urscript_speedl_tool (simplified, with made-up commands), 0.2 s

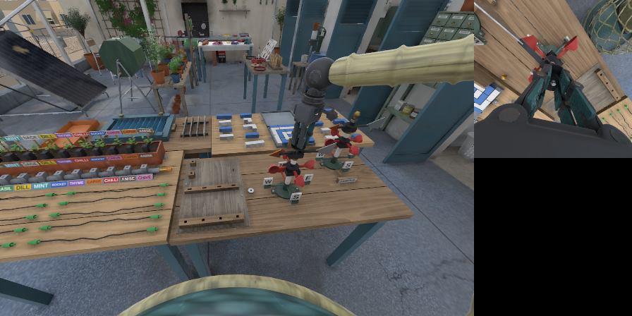R 237 381 528, -3 100 -4, -80 -5 -60, 17. Base. Camera 676, 0 66 75, 100 0 0

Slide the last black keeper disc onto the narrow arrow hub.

speedl(in_tool([-0.003, 0.019, 0.005, 0.24, -0.01, 0.00]), a=5)
rq_move(223)
set_base([0.000, 0.000, 0.00])
